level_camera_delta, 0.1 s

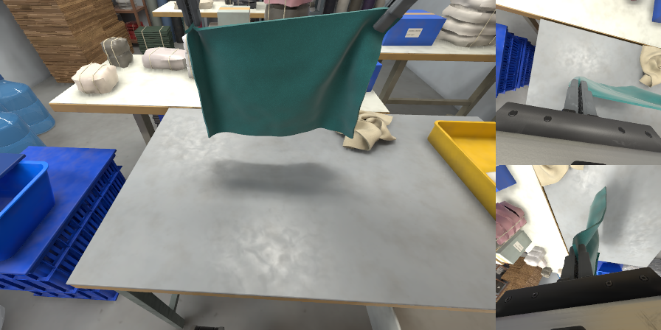R 225 87 420, -33 89 33, 1 35 -94, 3. L -95 83 437, 3 92 40, 100 0 -6, 3. Base. Head 3 46. Camera 1164, 0 72 70, 100 0 0

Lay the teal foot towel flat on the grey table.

R497521518503501501497 L495514518503500500499 E499500
